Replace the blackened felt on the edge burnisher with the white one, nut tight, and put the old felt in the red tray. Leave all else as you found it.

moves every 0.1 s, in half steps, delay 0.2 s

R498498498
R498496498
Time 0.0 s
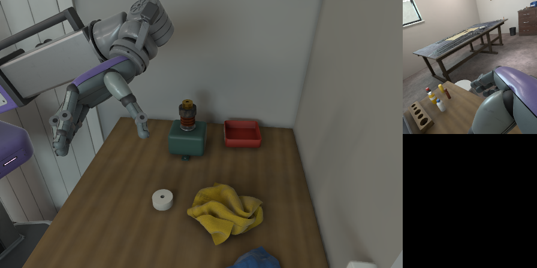C535 R468559334526559424405499468093t515490622i521603619m504605623r487605619l472601598e458542386

R498488498e500490502
R498478500e500478500
R498466500e500466500
R496458498e498458500
R496450498e498452500
R498442498e500444500
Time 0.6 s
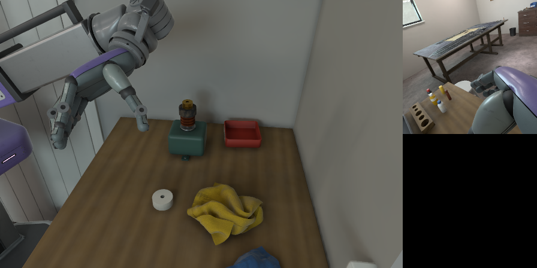C535 R468555334526559424405499468093t515490622i521603619m504605623r487605619l472601598e458538386

R498442498e502444500
R498446498e500448500
R498454498e500456500
R498462498e500462500
R498460498e500462500
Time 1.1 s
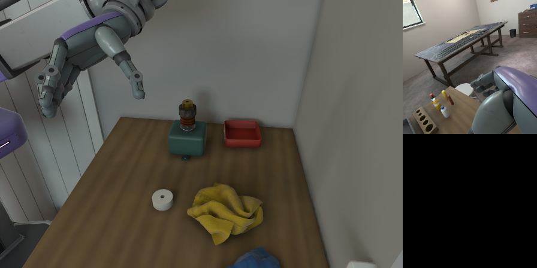C535 R468542334526559424405499467093t515490622i521603619m504605623r487605619l472601598e458525386

R496462498e500462500
R496458500e500458500
R498454498e500454500
R498450498e502450500
R498450498e502450498
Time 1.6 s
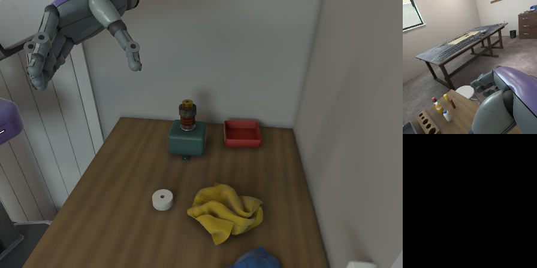C535 R468532334526559424405499468093t515490622i521603619m504605623r487605619l472601598e458515386

R496448498e500450500
R498450498e500452502
R498458498e500458500
R498458498e500458500
R496454498e500454500
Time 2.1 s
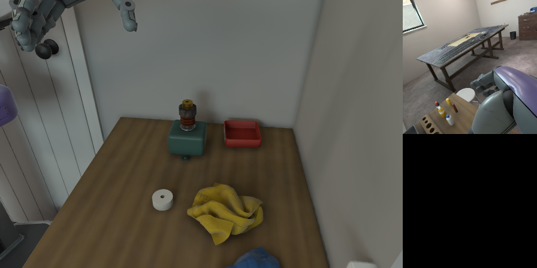C535 R468520334526559424405499467093t515490622i521603619m504605623r487605619l472601598e458503386

R496450498e500452500
R498450500e500450500
R498452498e500452500
R498458498e500458500
R496468498e498468500
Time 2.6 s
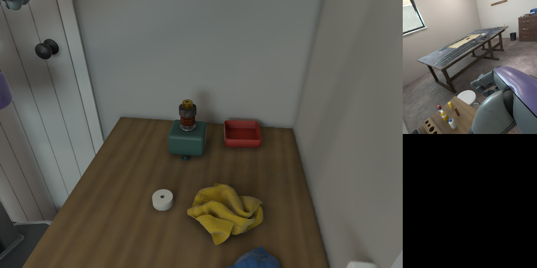C535 R468508334526559424405499467093t515490622i521603619m504605623r487605619l472601598e458491386

R496480498
hold
hold
hold
hold
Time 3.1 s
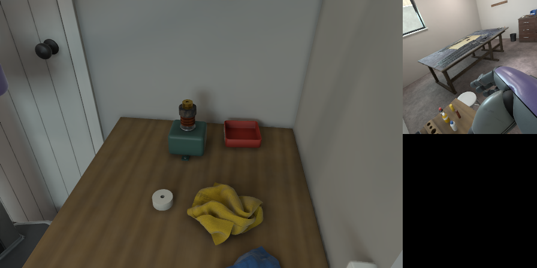C535 R468502334526559424405499467093t515490622i521603619m504605623r487605619l472601598e458485386

hold
Ri501500500r500493502l500498501
Ri502500500m501500500r500464501l501481507
Ri502500500m502500500r501442485l504457503
Rm502500500r503439464l509440482
Rr504461462l509452467
Rr503484472l507474470
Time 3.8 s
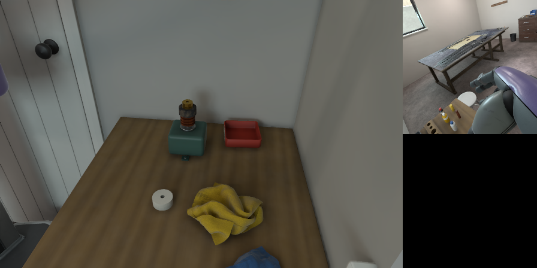C535 R468502334526559424405499467093t515490622i523603619m505605623r487570620l473582605e458485386

Rl503492484
Rl502498495
R499506510502492500500t500504500i500497501m500496500r500500497l501500498
R502522528506480502500t500507500i500494502m500493500
R505540552512464505500t500510500i500491503m500490500
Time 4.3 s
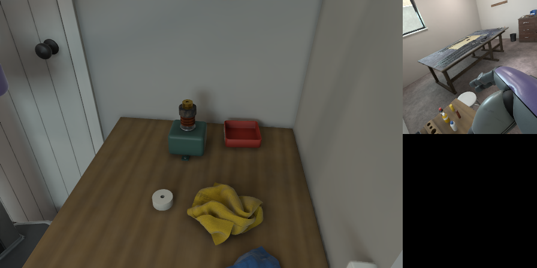C535 R468502334526559424405499467093t515490622i523603619m506605623r491532580l481532572e458485386

R509556572517448509500t500511500i500492502m500489500
R510566586519440513500t500511500i500491502m500489500
R510570588517438515500t500511500i500491501m500489500
R514568587515438515500t500510500i500491501m500489500
R516570587515436517500t500507500m500495500
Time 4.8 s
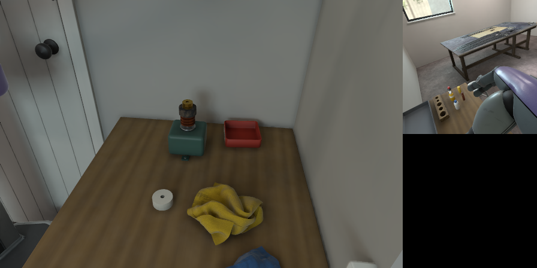C535 R471513349544568442421499438073t515504622i523592622m506591623r491532578l482533571e446491397

R516570587513436519500t500505500i500495500m500496500
R516570587511436521500t500499500i500496500
R518568585509436521500t500499500
R518570587507436522500t500501500
R518570587503438522500t500505499i500497500m500496499r500499499l501500499
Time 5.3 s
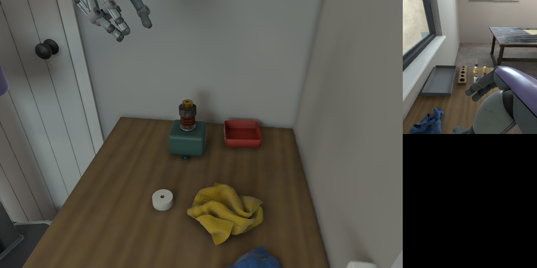C535 R476532373554581478465498406052t515514622i523582623m506581623r491532578l482533571e432502409

R520570589501436522500t501516497i500492499m500491498r500499496l501499497
R522570589499436522500t500501500i501500500m500499500r500500499l501500500
R522570589497436522500t500496501m500503501l500500501
R522570591493436520500t499492501i500504500
R522570589491438519500r500500501
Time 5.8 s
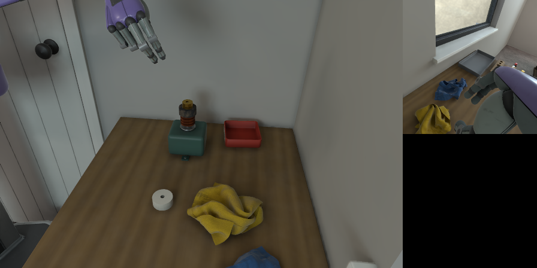C535 R482550396541591507519499402038t516523621i523576623m506575622r492531576l482532569e428513416

R522572591489438519500
R522572593487436519500
R522570593485436517500
R522572595485436515500
R522572595483438511500
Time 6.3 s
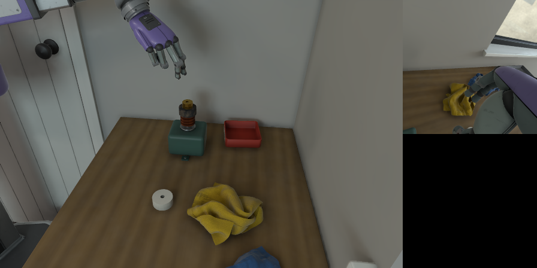C535 R487569420518597515567499426050t515515622i524580623m506580623r492532578l482532570e432524425

R520572595483438509500
R518564585482444507500
R515550567486456505500
R509530542492472503500
R503512516
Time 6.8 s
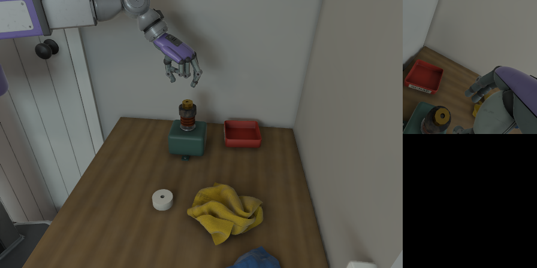C535 R492587443502600504595500470050t515515622i523580623m506580623r492532578l482532570e439537438

R500502502500496500500
hold
hold
hold
hold
